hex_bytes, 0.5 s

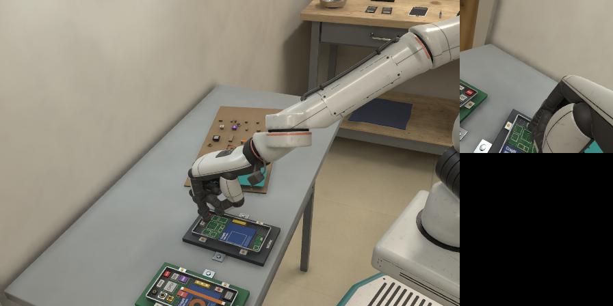R -86 662 707, -18 98 -7, -90 -14 42, 0, tips 30 62 114, 24 68 177, 9 62 106, -14 57 94, -31 55 85. Base. Camera 706, -3 57 82, 100 5 0

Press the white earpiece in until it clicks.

7CE8248FA800800800FFF8008008007FF7EB800800800800800800800800800800800800800
